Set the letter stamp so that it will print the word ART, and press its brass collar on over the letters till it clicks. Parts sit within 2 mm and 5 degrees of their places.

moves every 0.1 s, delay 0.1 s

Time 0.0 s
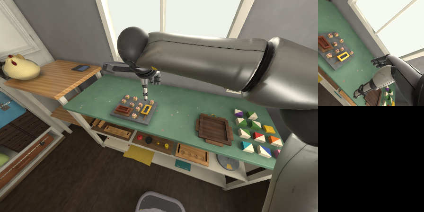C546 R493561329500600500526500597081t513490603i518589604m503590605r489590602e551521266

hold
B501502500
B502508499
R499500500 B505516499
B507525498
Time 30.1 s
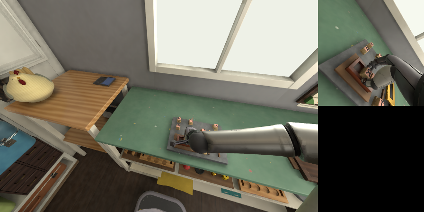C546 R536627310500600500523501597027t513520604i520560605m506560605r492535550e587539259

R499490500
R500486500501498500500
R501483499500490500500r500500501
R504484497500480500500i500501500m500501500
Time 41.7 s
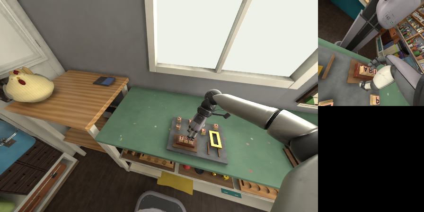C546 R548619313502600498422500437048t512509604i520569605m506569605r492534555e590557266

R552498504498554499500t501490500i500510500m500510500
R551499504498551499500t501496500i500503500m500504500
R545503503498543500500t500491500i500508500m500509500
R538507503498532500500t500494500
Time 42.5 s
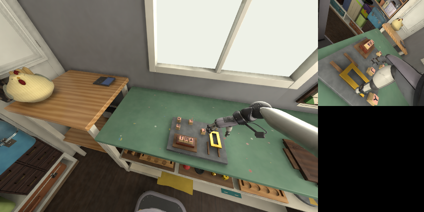C546 R576622315498600492403500525075t513495605i520583606m506583605r492534555e603559245

hold
R499500500500500500500
hold
hold
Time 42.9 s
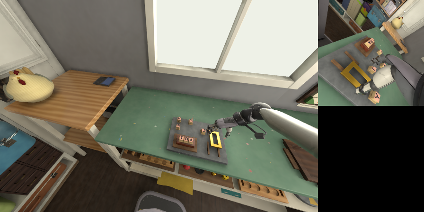C546 R577623315498600492403500525075t513495605i520583606m506583605r492534555e603559245

hold
R499503499t500503500i500497500m500497500
R500507499t500504501i500499500m500498500e502507499
R500513498t500502500i500498500m500497500
R501517498t500503500i500496500m500495500
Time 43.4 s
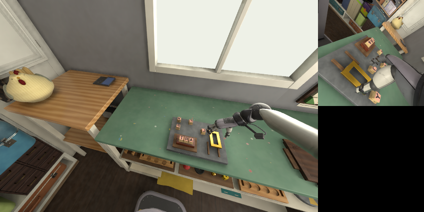C546 R577624315498600492403500525071t513498605i520581606m506582605r492534555e604560245

R500520498500500501500
R499521498t500506500i500493500m500495500
R499517498t500508500i500496500m500495500
R499513499t500502500i500497500m500495500
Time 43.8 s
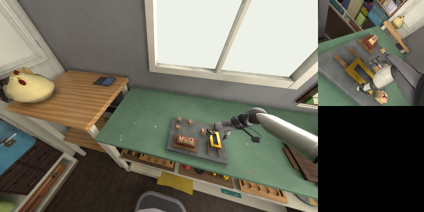C546 R577631315497600492403499525063t513501605i520576606m506577605r492534555e604563246

R499507499t500502500i500497500m500496500
Rt500502500i500497500m500497500
hold
Rt500506500i500496500m500495500
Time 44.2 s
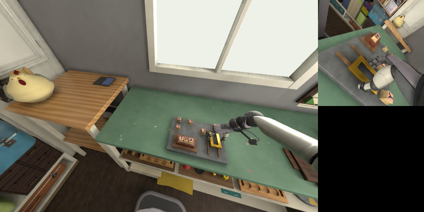C546 R577634314497600492403499525053t513506605i520572606m506571605r492534555e604565246

Rt500508500m500495500
Rt500499500i500500499m499500500
Rt500505499i500498499m500496499r500500499
Rt501514498i500493499m500492498r500500497
Rt501521497i499490500m500489498
hold
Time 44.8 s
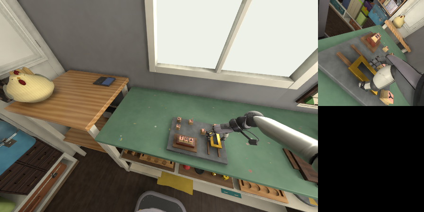C546 R577634314497600492403499525048t513509605i520569605m506569605r492534554e604565246

R499495500t501522496i499488499m499487497r500500498
R499489500r500500498
R499475500r500500498
R498463499r500500498
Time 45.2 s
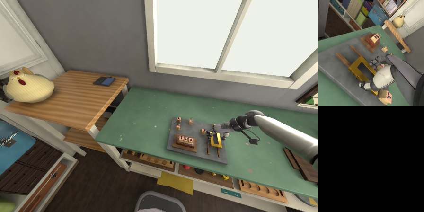C546 R577632314497600492403499525046t513509605i519569605m505568605r492534551e604564246

R498459499
R499465499r500500498
R499477500
hold
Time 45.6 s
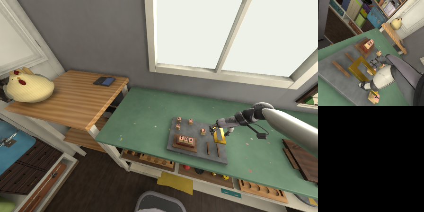C546 R577620314497600492403499525046t513509604i519568605m505568605r492534549e604560244

Rr500501499
hold
hold
R494499499500506499500
R487499498500514499500r499501499
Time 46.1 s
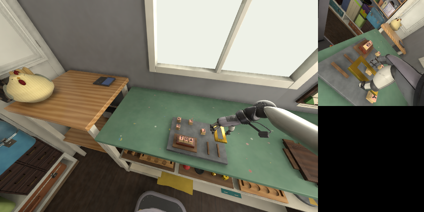C546 R577619314497600492403499525046t513509604i519568605m505568605r492535548e604559243

R475499497500528498500
R466499496500539497500
R460498495500546496500
R458497495500547497500
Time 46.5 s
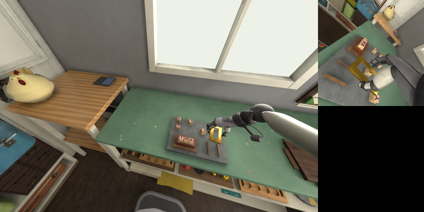C546 R571619314498600492413502550046t513509604i520568605m505568605r491536547e605557238

R460497496500543498500
R465497496500538499500
R471498497500533500500e466445513
R474498497500530500500e455442518
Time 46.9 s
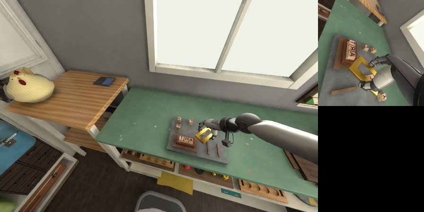C546 R558619313498600493449505586046t513509604i520568605m505568605r491536547e601545235

R475499496499529500500e457453520
R474499496498530500500e471474519
R473499497498531500500e485492519
R473499498499531499500e487498521
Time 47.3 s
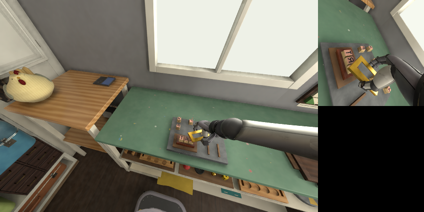C546 R550618312497600492482507598046t513509604i520568605m505568605r491536547e588528242

R471500498500530499500
R470503498500528499500
R474507498500520500500
R483510499e480497521
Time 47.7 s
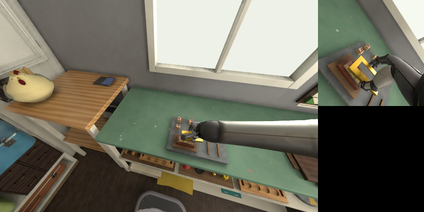C546 R540619311495600493517508598046t513509604i520568605m505568605r491536547e582527250

R491510499
R496508499t500522496m501488497
R498505499
hold
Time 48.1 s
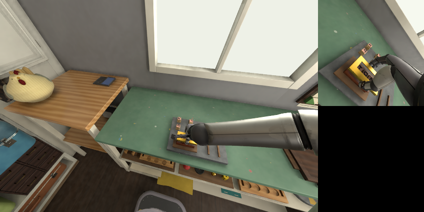C546 R536622311494600493526508596046t513509604i520568605m505568605r491536547e577527256

R500501500
hold
hold
hold
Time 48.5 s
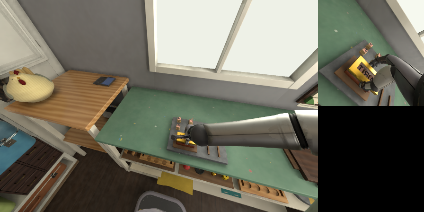C546 R536623311494600493526508596046t512509604i520568605m506568605r491536547e577527257

hold
R499501499500502500500
R499503499500504500500
R498504499t502522497
R498504500
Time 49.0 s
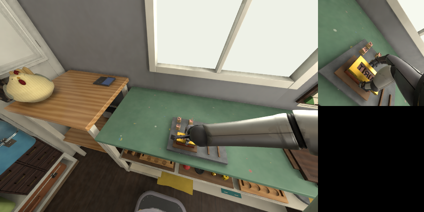C546 R536624311494600493528508596046t512509604i520568605m506568605r491536547e577527257

R499504500
Rt503523496
R500502500
R500501500
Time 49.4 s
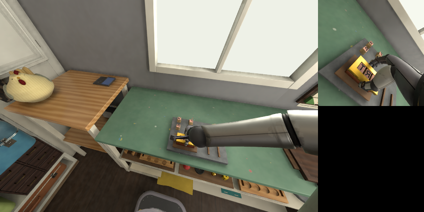C546 R536625311494600493529508595047t512509605i520568605m506568605r491536547e577528259

hold
hold
hold
R500500500500500502500
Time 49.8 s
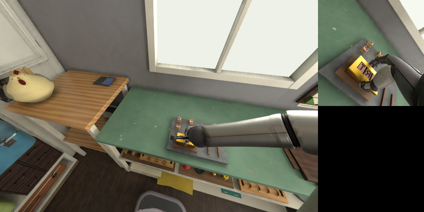C546 R536626311494600493529508595046t513509605i520568605m506568605r491536547e577529259

R501501500500499503500
R501502500
R500502500
R498501501
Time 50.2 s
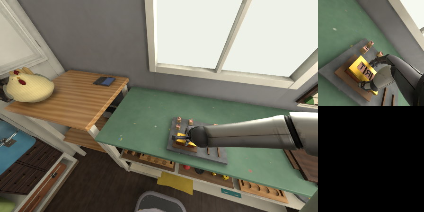C546 R537627311491599493528509596046t513509605i520568605m506568605r491536547e578529258

R496500501499500499500
R496500501499500498500
R496501500499500496500
R497501498
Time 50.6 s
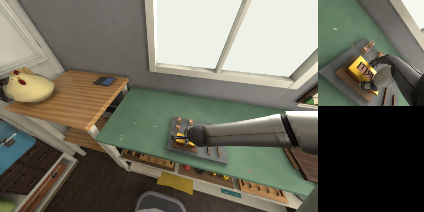C546 R536627311493599492528509596046t513509605i520568605m506568605r491536547e577529259

R498501497501500498500
R499501497503500498500
R500501497505500498500
R500502498506500498500
